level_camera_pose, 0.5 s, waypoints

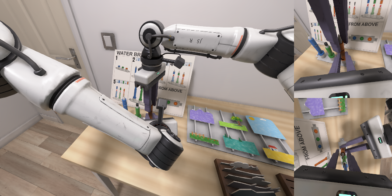R 15 302 335, 0 100 0, -53 0 -85, 33. L 15 360 329, -8 54 84, 100 0 9, 18. Base. Head -12 38. Camera 1271, 0 62 79, 100 0 0
R504575334500600500447500415033 L504590332492554584600500509018 B500500500 E500500

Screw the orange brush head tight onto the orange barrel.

R504575334500600499447500415015 L504590332492554584600500509014
